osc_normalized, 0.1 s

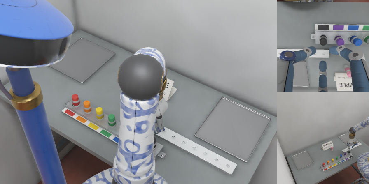R 351 118 152, 1 0 -100, 51 86 0, 36, tips 0 -26 146, 23 13 146, -22 13 146. Base. Camera -327 -278 1134, 57 39 -72, 55 -83 0

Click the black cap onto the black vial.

[0.000, 0.004, 0.016, 0.000, 0.000, 0.000, 0.49, 0.000, 0.000, 0.000, 0.000, 0.000, 0.000, 0.000, 0.000, 0.000, 0.000, 0.000, 0.000]
